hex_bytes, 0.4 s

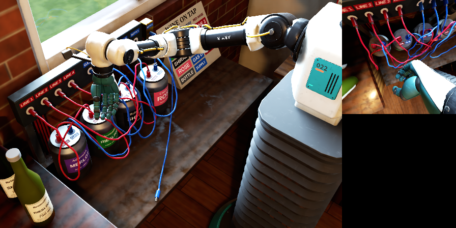R -218 828 792, -8 69 -72, 2 72 69, 22, tips 15 28 124, 21 65 125, 4 65 125, -13 66 121, -28 68 109. Base. Camera 1187, 1 72 69, 100 -1 0

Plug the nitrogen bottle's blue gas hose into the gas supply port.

807801806800800800C46800800800800800800800800800800800800800800800871888A14
